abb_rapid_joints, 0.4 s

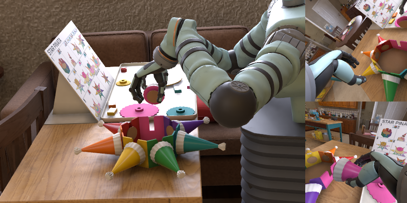R joints 40 29 -27 121 70 -90 89, 463 -14 139, -12 61 -78, 98 18 -1, 41, tips 12 13 105, 18 67 105, 3 65 105. L joints 33 85 -4 141 103 -102 90, 395 279 223, 0 0 -100, -100 5 0, 36, tips 13 -15 105, 18 -64 105, 3 -64 105. Torso joints 235. Base. Camera 39 1453 716, 26 -89 -38, -96 -26 -7
T_ROB_R: MoveAbsJ [40.3,29.2,-27.0,120.5,69.7,-90.1,88.7], vmax, fine, tool0;
T_ROB_R: g_MoveTo 40.8;
T_ROB_R: Set_thumb [12.4,12.9,104.6];
T_ROB_R: Set_index [18.2,67.4,105.4];
T_ROB_R: Set_middle [3.2,65.2,105.2];
T_ROB_L: MoveAbsJ [32.5,85.2,-4.3,141.0,102.9,-102.1,89.7], vmax, fine, tool0;
T_ROB_L: g_MoveTo 36.4;
T_ROB_L: Set_thumb [12.8,-14.8,104.7];
T_ROB_L: Set_index [18.1,-63.9,105.0];
T_ROB_L: Set_middle [3.3,-63.8,105.2];
Set_torso [235.0];
Set_base [0.0,0.0,0.0];

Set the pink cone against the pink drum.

T_ROB_R: MoveAbsJ [39.8,21.9,-30.3,117.0,62.0,-84.3,88.4], vmax, fine, tool0;
T_ROB_R: g_MoveTo 26.1;
T_ROB_R: Set_thumb [13.5,28.7,101.7];
T_ROB_R: Set_index [17.8,56.9,104.2];
T_ROB_R: Set_middle [3.5,60.0,104.1];
T_ROB_L: Set_thumb [12.6,-14.2,104.6];
T_ROB_L: Set_middle [3.6,-63.3,105.1];
